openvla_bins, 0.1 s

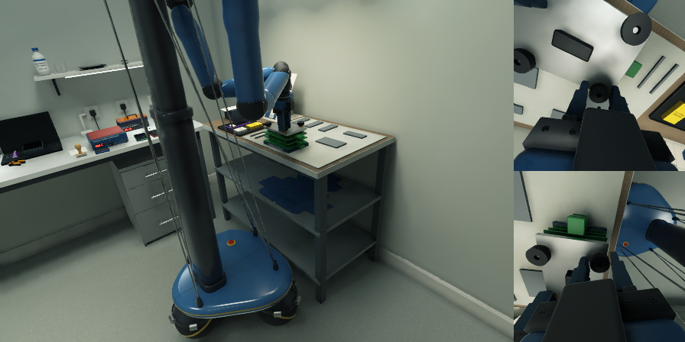R 122 -195 1261, 10 89 44, -59 41 -70, 38. L 132 -262 1399, 10 89 44, -77 -21 60, 38. Base. Camera 1296, -10 -89 -44

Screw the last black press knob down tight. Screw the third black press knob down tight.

128 128 128 124 91 110 104 128 128 128 124 92 110 104 128 128 128
